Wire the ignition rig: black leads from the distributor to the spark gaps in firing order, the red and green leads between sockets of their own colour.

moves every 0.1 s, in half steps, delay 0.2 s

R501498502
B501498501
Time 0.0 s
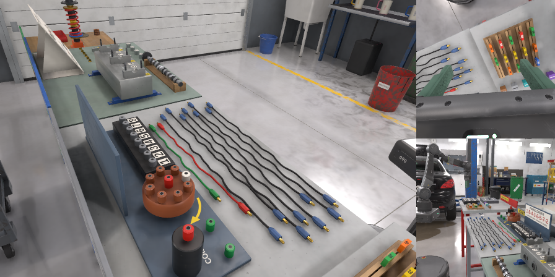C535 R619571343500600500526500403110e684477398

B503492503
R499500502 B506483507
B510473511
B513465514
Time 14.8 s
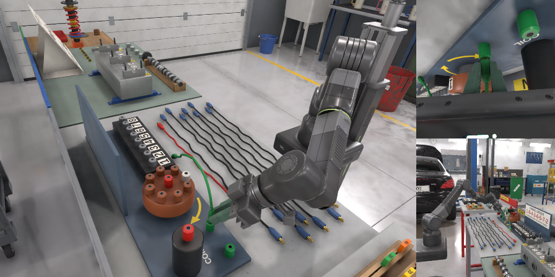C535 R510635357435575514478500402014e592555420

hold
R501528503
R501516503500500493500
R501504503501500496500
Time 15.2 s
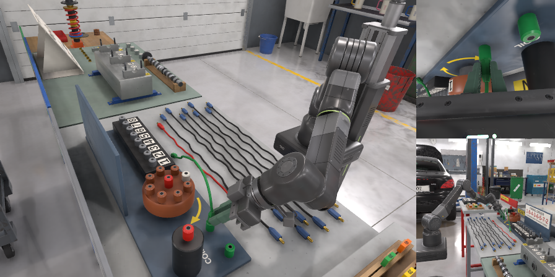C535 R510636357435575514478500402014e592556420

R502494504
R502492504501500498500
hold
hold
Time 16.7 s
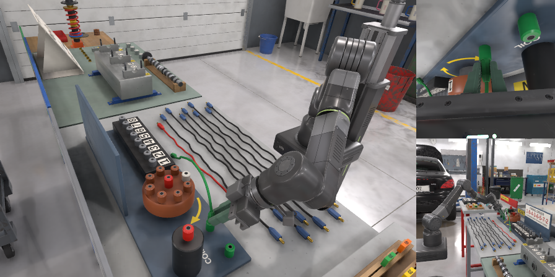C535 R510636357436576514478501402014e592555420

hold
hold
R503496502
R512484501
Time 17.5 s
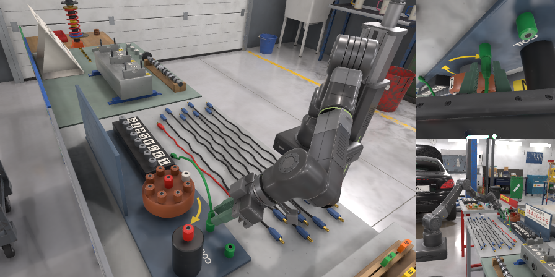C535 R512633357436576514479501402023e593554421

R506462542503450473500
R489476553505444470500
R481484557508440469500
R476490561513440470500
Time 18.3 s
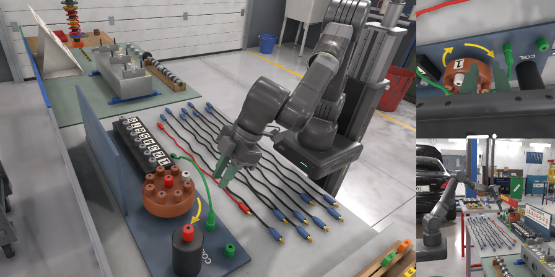C535 R512621374468594488548505412023e591536444

R469498568528440480500
R466498569530440484500
R465496571531440489500
R464498572532440492500
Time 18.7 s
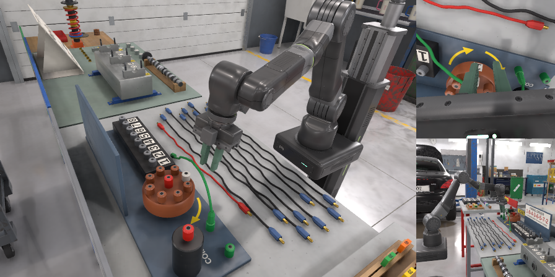C535 R506620388488599496582508443023e583539447

R461498573534440496500
R461500570533440500500
R459502569533442505500
R459512566530446505500
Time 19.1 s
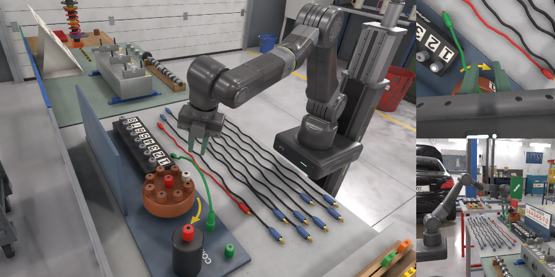C535 R498620403492599515598510486023e576542446

R463522559526450508500
R471526543519464508500
R482522527511478505500
R492514512505490503500
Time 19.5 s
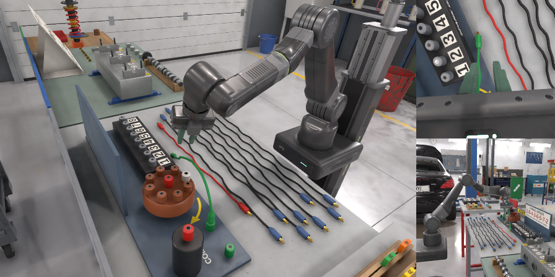C535 R489623417479593531595512528023e574542448

hold
R502498501
hold
hold
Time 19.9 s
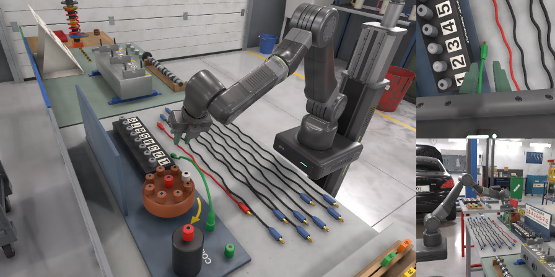C535 R486626420474591533591512539023e574542448

R496502507498504499500
R490510512495506497500
R485526516491510496500
R482540519488512497500
R484550521489512495500
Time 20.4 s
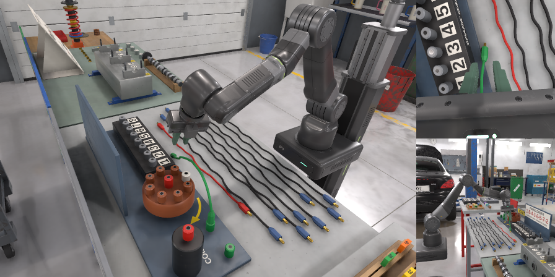C535 R485628422476592532593512535023e573543449

R488554518492510497500
R490550515496506499500
R493542514
R495530511
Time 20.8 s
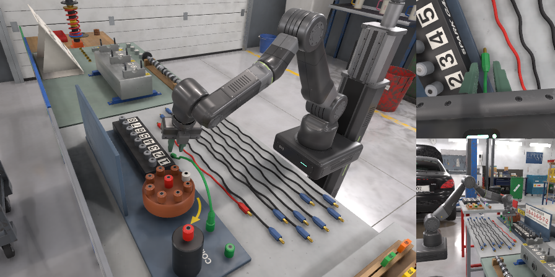C535 R481639425481594527596512527023e567546449

R497520508
hold
hold
R500498500498500499477
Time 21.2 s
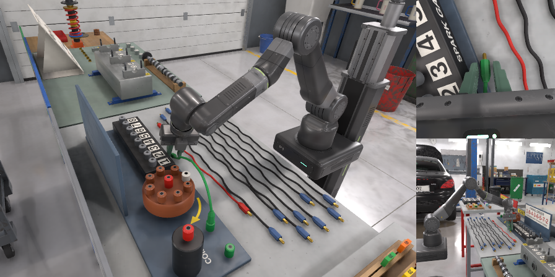C535 R480645427481594527596512526023e565548449

hold
R502498501
hold
hold
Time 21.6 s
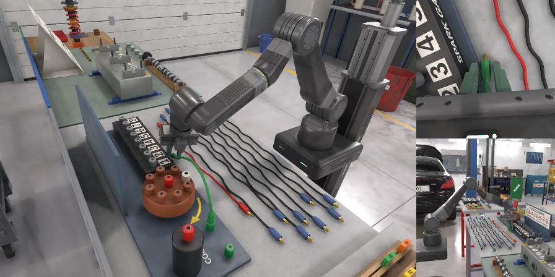C535 R480645427481595526596511526021e564549449

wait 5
R503500499
hold
hold
hold
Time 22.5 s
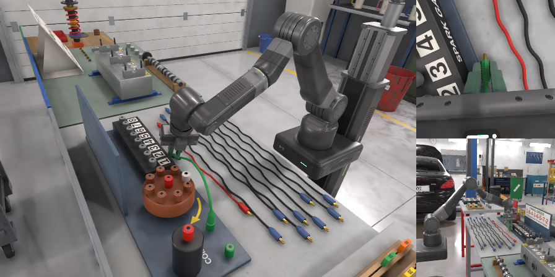C535 R480645427481595526596511526014e564549449

R505478496496504499500
R512456489491510499500
R534436470482520495500
R559432448474530492500
R582444423468538493500
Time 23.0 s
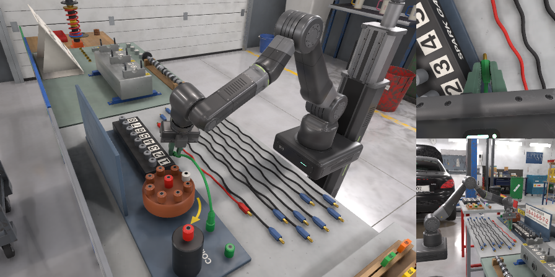C535 R481641426482595524597512523014e566547450

R599464405464542496500
R607478396462542499500
R607484393461542501500
R602488390462544503500
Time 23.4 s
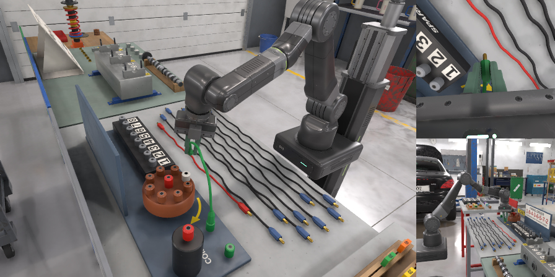C535 R497630410490599506599510494014e577539452

R596490388461544508500
R591490385462544511500
R583488382464544515500
R566490375465544517500
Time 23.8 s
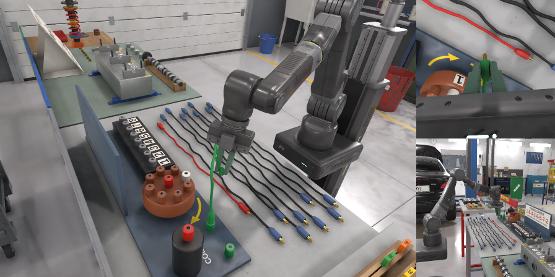C535 R519627387485597482592507461014e591532453

R543492373467544521500
R501496379468542522500
R463500389471538522500
R441510418479530517500
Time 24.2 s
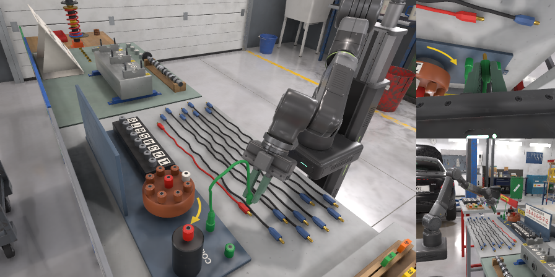C535 R533625360464588467573504432014e602532446

R440520449486522514500
R457522479
R477520495498504503500
R492510502
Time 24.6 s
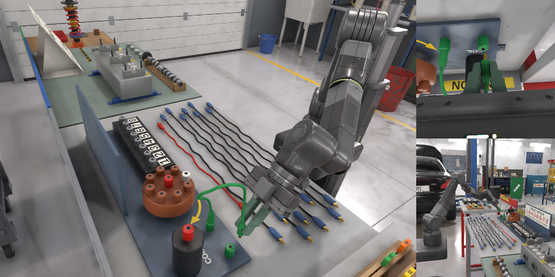C535 R524628341446576465555500417014e598542432

hold
hold
hold
hold
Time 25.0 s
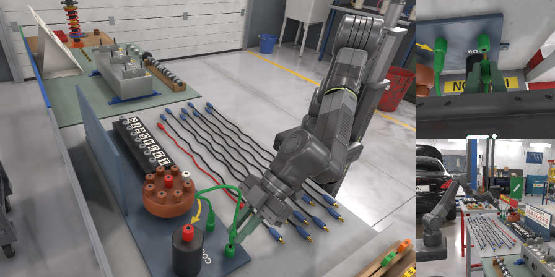C535 R521631340444575465554500416014e597544430

hold
R498498503
hold
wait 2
R502500504
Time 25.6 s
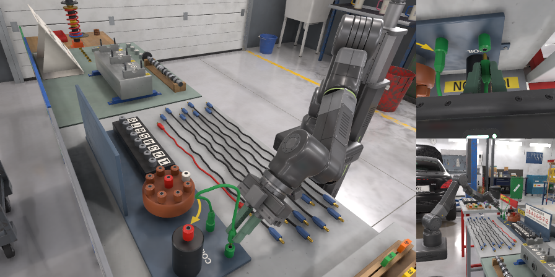C535 R520631341444575465554501416014e596544430

R502504504
R502508501
R502512501
R501514503
R501516503
